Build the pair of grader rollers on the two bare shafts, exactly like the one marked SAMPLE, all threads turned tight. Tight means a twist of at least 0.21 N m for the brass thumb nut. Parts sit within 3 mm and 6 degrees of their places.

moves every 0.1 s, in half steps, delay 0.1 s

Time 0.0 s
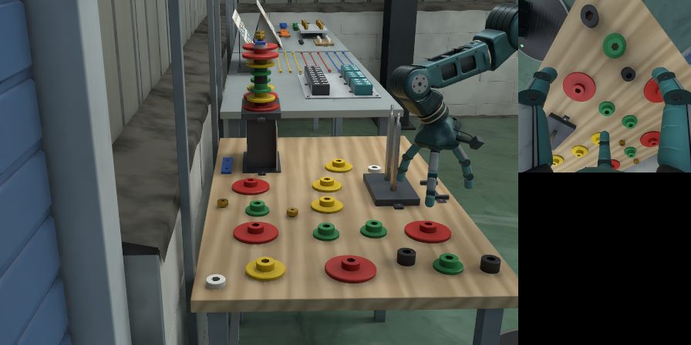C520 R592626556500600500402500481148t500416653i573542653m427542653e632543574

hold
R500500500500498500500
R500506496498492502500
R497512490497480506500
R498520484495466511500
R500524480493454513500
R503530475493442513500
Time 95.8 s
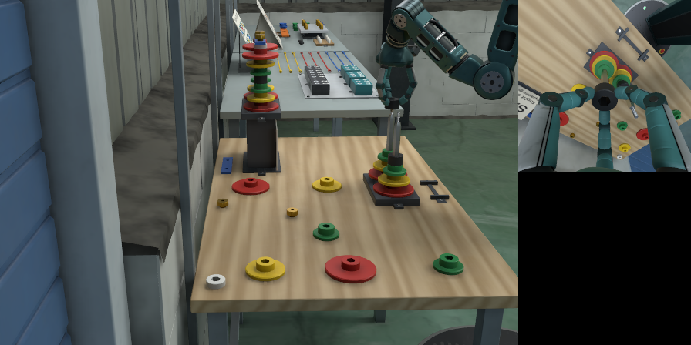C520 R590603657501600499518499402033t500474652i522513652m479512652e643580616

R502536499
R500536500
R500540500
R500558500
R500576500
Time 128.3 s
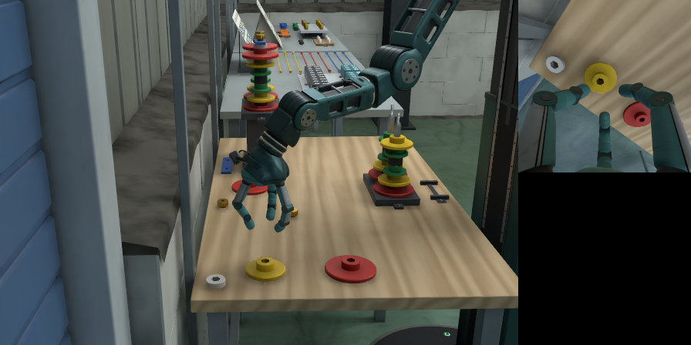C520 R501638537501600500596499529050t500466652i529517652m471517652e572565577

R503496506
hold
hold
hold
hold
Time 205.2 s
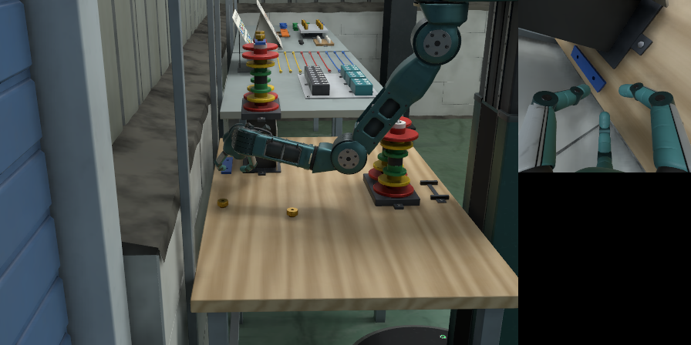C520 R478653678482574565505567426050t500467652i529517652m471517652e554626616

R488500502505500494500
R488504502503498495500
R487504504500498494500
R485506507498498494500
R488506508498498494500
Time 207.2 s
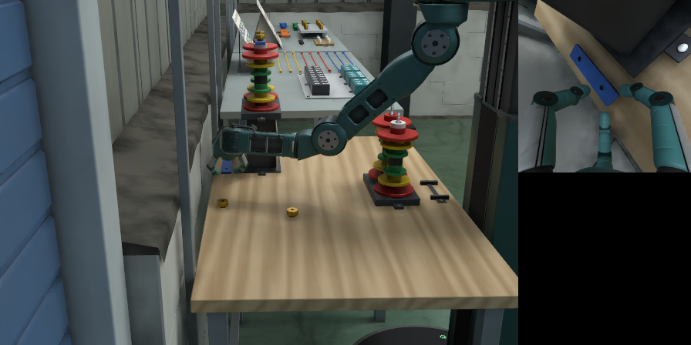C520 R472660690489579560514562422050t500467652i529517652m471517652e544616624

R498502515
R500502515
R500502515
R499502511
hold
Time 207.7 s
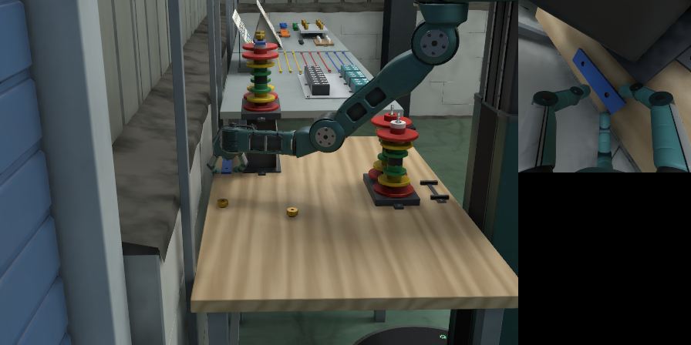C520 R472660693489579561514562422050t500467652i529517652m471517652e543615626

R501502502
Ri501501501
hold
Rt500502500i499499501m502499500
R500504500t500508500i496498500m507496500
R500506500t500507500m508495500
Ri496498500m504498500
Rt500504500i497498500m503498500
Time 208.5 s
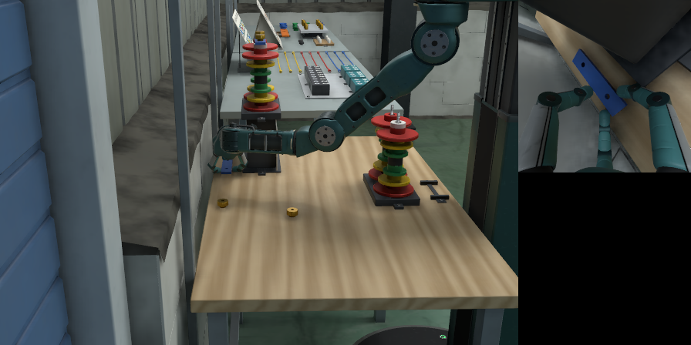C520 R472661693489579561514562422039t500473652i525515652m476514652e543615626

Rt500500501i501500500m501500500
Rt500503499i497498499m505497498
Rt500506497i492495497m510494496
R499502496t500510496i487493495m514492494
R501502477t500507497
R502502453
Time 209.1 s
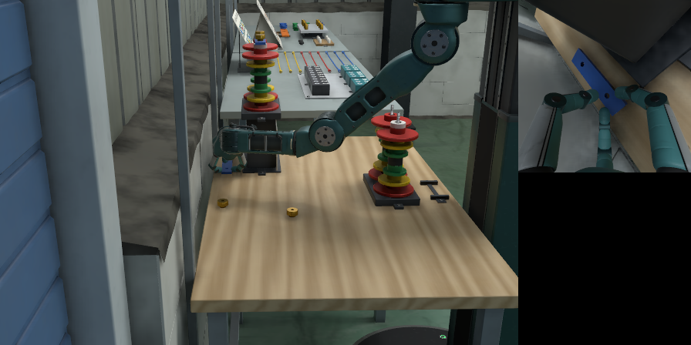C520 R472661692489579561514562422026t500483649i523513651m482511651e543615625

R505504437
R506504433499498498500
R510504432
R513504433499496498500
R517504434500494500500
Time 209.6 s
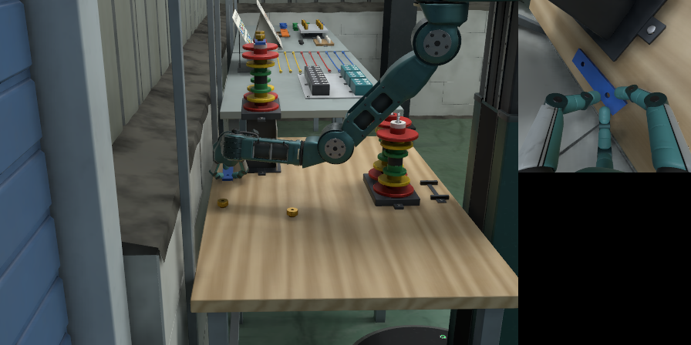C520 R474661675488579560515562423025t500484648i522513651m482510651e549622616

R519504435500492500500
R522504436499492498500
R524504438499490498500
R531504440499490498500
R534504441500488500500
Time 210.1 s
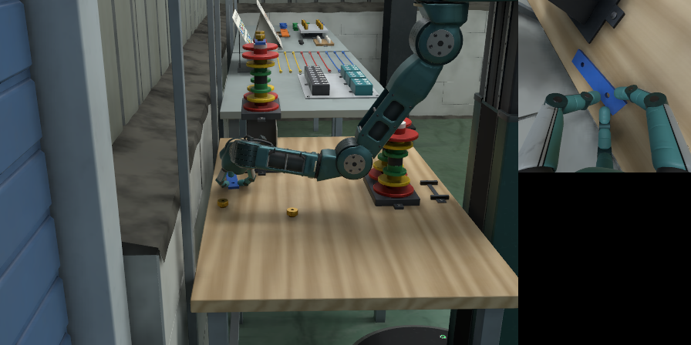C520 R479661660483579559521562424025t500484648i522513651m482511651e557628610

R539504444500486500500
R542504447499486498500
R546506452499488498500
R549506455499488498500
R549504462499490498500m510495495
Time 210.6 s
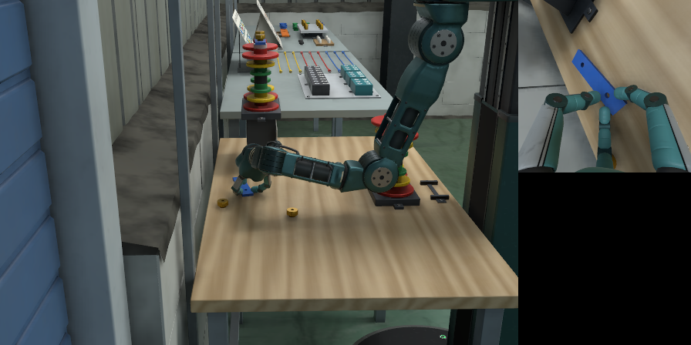C520 R491661645476579557531562428024t500484648i522513651m482511651e575636605

R545504469499492498500t500499500
R528506483
R513506494500498500500
hold
R502504499499500498500t500501500
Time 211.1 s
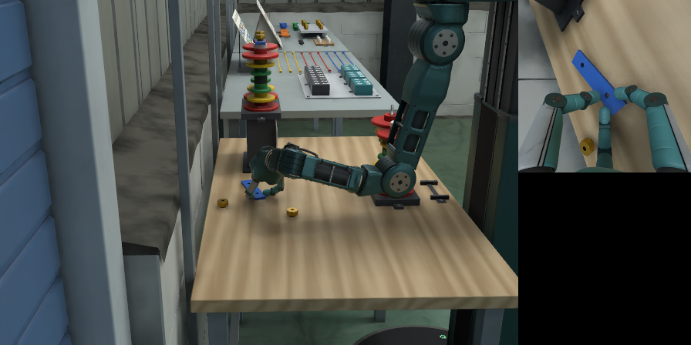C520 R497661641473578556533562429025t500483648i522512651m481511651e582638605

hold
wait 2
R500502500t500495501i494496497m505497497
R500500500t500488503i502501500m496502500
R500496500t500483504i507504501m490506501
R500490500i508505502m489506502
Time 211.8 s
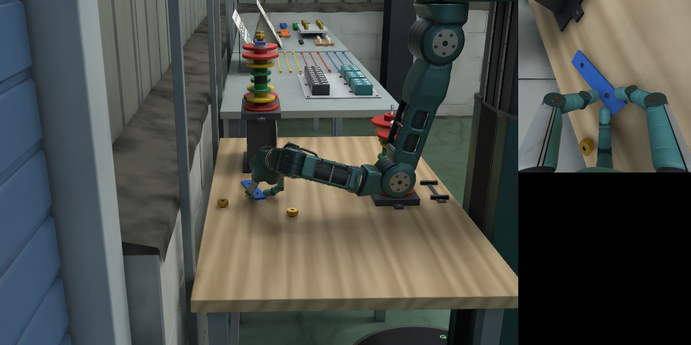C520 R497660641474579556534562429031t500476650i522513651m480511651e582638605

R500484500i507504502m490506502
R501478502i503502501m496502501
R501478502
R500486500
hold
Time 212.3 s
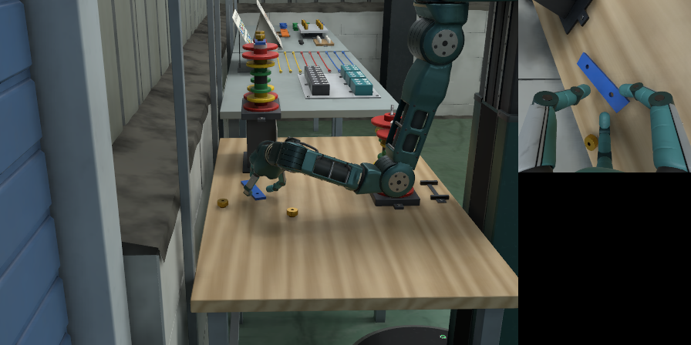C520 R497656641474579556534561429051t500467653i529517653m470517653e581638605

hold
Rm501500500
hold
R500494500e500494500
R500482500e500484500
R500470500e500470500
R500460500e500460500
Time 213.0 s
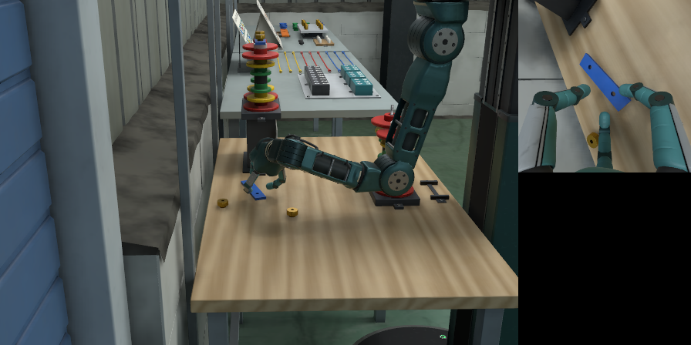C520 R497653641474579556534562429051t500467653i529517653m471517653e581635605

R500452500e500456500
R500446500e498456501
R500450500e498456501
R500456500e500456500
R500460500e500458500
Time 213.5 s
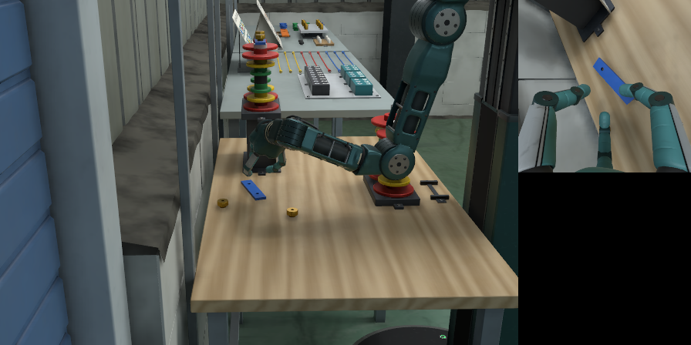C520 R497640641474579556534561429051t500467653i529517653m471517653e581623605

R500458500e500458500
R500456500e500458500
R500460500e500458500
R500460500e500458500
R500460500e500458500
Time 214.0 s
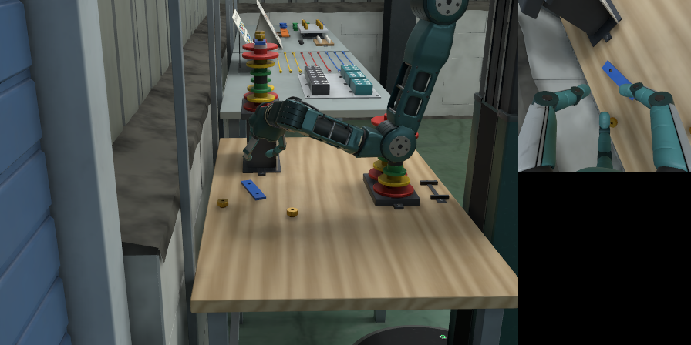C520 R497629641474579556534561429051t500467653i529517653m471517653e581612605

R500460500e500458500
R500458500e500458500
R500458500e500458500
R500456500e500458500
R500458500e500458500
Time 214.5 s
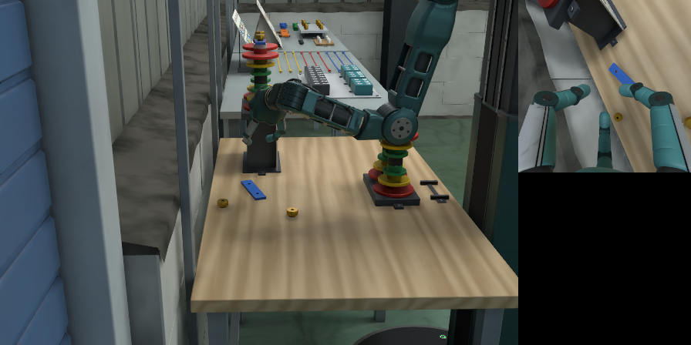C520 R497618641474579556534562429051t500467653i529517653m471517653e581601605

R500464500e503458501
R500474500e504460501
R500486500
hold
hold
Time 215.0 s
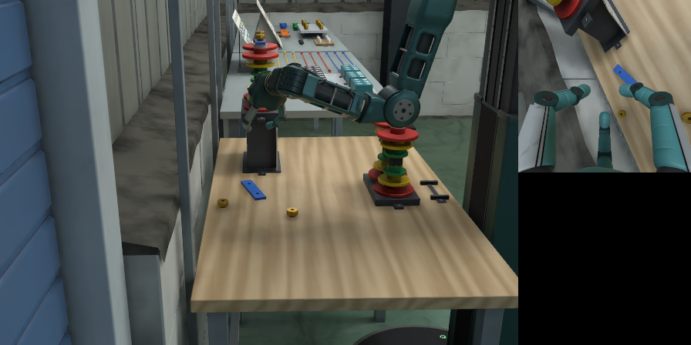C520 R497611641474579556534562429051t500467653i529517653m471517653e581593605

hold
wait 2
Rt500496501i503502501m497502501
Rt500483504i514508503m486508503
Rt500469504i529517503m471517503
Rt500458499i537521499m463521499
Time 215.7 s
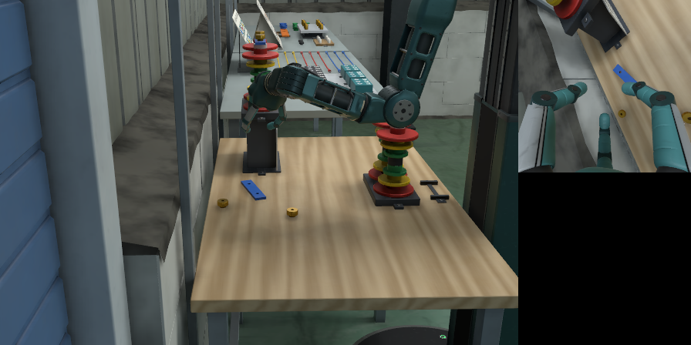C520 R497611641474579556534562429070t500456656i537521655m463521655e581593605

Rt500467496i531518496m469518496
Rt500480496i518510496
Rt500492498
hold
hold
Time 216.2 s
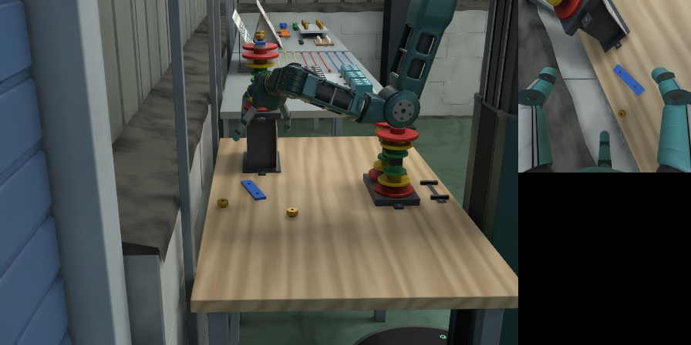C520 R497611641474579556534562429148t500416653i573542653m427542652e581593605

R501502502t500501500m501499500
R497508505496496495500t500511500i495497500m506497500
R495518510491492490500t500513500i490494500m511494500
R492526515487490485500t500511500m510494500
R490534516484488482500t500507500i491495500m510494500
